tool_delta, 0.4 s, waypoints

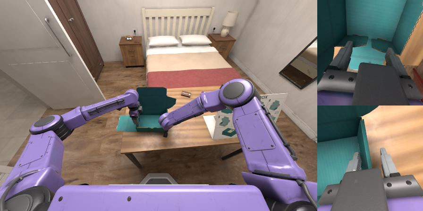R 67 677 399, 11 83 55, 99 -12 -2, 46. L -149 633 392, 0 100 1, -4 1 -100, 77. Base. Head 0 52. Camera 716, 0 79 62, 100 0 0

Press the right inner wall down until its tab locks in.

R505499507500500498491 L498501516499499500501 B500500500 E500500
